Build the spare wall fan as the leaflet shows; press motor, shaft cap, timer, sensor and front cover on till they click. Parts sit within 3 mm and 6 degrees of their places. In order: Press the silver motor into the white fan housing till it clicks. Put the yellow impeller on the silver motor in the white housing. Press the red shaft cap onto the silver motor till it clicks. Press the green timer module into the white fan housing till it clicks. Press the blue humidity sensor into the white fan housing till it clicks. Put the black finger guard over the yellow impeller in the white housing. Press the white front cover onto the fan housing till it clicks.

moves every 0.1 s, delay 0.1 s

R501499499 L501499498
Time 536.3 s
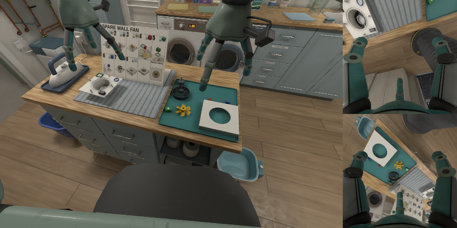C551 R531555333500600500400500506142t500418647i571541647m429541647e593515306 L438558358500600500600500494142t500582647i571459647m429459647e397510301 E504551

B503500495
B511501482
L501499500 B521502464
B531503448
B538503437
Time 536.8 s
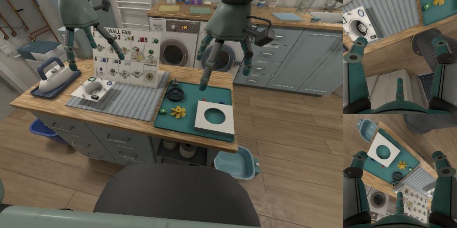C551 R531555335500600500400500506142t500418647i571541647m429541647e593515308 L439558359500600500600500494142t500582647i571459647m429459647e398510304 E504551

B541503431
B541503430
B538503436
B532503447
B522502462
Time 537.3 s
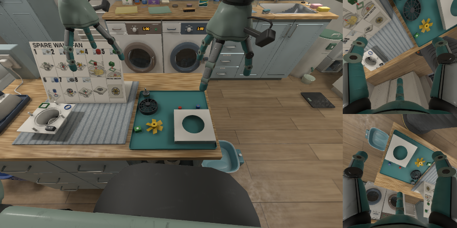C551 R531555333500600500400500506142t500418647i571541647m429541647e593515304 L438558357500600500600500494142t500582647i571459647m429459647e396510300 E504551

B511501480
R499498495
hold
hold
hold
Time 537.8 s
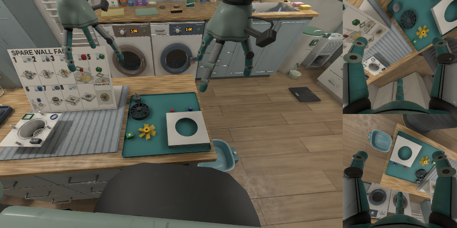C551 R531555333500600500400500506142t500418647i571541647m429541647e593515307 L438557357500600500600500494142t500582647i571459647m429459647e397510302 E504551

hold
hold
hold
hold
L500498497
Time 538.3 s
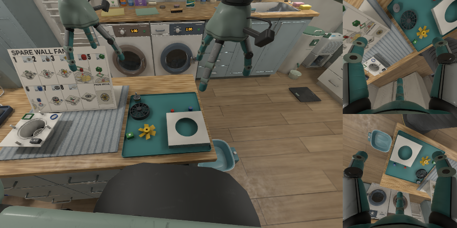C551 R531555333500600500400500506142t500418647i571541647m429541647e593515306 L438558358500600500600500494142t500582647i571459647m429459647e397510301 E504551

hold
hold
R501500500
hold
hold
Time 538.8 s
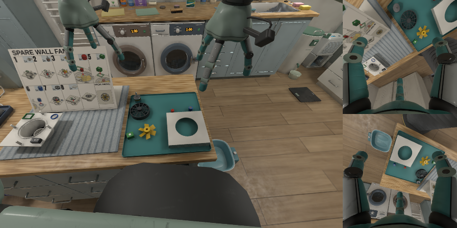C551 R531555333500600500400500506142t500418647i571541647m429541647e593515306 L438558358500600500600500494142t500582647i571459647m429459647e397510301 E504551

hold
L501498498
hold
L502498498
L502497497
hold
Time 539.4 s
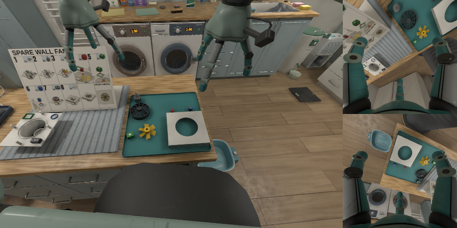C551 R531555333500600500400500506142t500418647i571541647m429541647e593515306 L439558358500600500600500494142t500582647i571459647m429459647e397510301 E504551

hold
hold
hold
E504499
E522493
E548485
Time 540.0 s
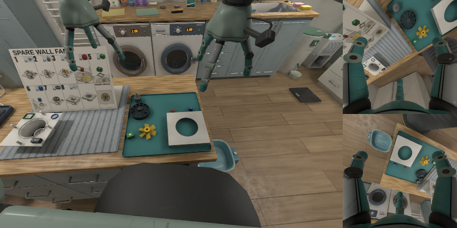C551 R533555333500600500400500508142t500418647i571541647m429541647e594515304 L441558358500600500600500492142t500582647i571459647m429459647e398510303 E505550

E568478
E568478
E548485
hold
hold
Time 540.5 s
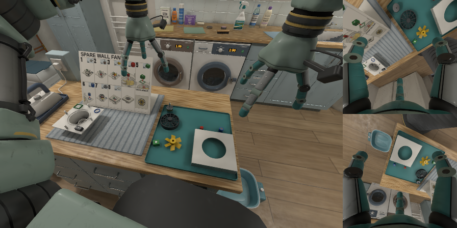C546 R560557319500600500407500536142t500418647i571541647m429541647e611517274 L479559369500600500594500465142t500582647i571459647m429459647e422512328 E521545

hold
hold
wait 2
R506499494 L503504501t500495500i495503500m505503500
R513499489 L506511504t500488500i489506500m511506500
R527499478 L512524510t500488500i490506500m510506500
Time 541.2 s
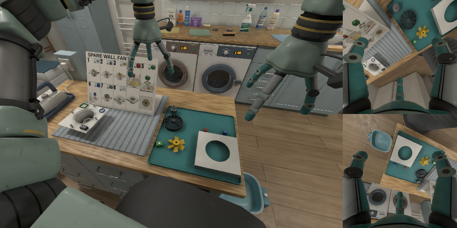C545 R563557317500600500407500537142t500418647i571541647m429541647e613517272 L481561370500600500593500464136t500576647i565462647m435462647e424513329 E522545

R540499470 L517535515t500491500i491505500m509505500
R550499462 L521545520t500494500i490506500m510506500
R555499458 L523551522t500495500i490506500m510506500
R556499456 L523554523t500495500i491505500m509505500
R555498456 L523555523t500493500i490506500m510506500
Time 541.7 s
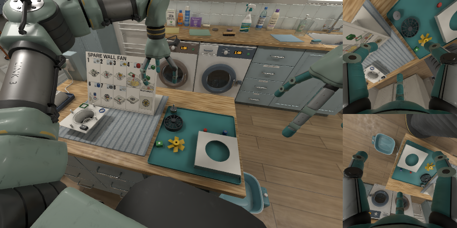C545 R581557303500600500407500537142t500418647i571541647m429541647e627519254 L489579378500600499593500464104t500564647i550471647m450471647e432523336 E522545

R555499456 L523554524t500492500i490506500m510506500
R555498456 L523554524t500492500i490506500m510506500
R555499457 L523554524t500492500i490506500m510506500
R554499458 L522553523t500491500i489506500m510506500
R550499461 L519550519t500491500i489506500m511506500
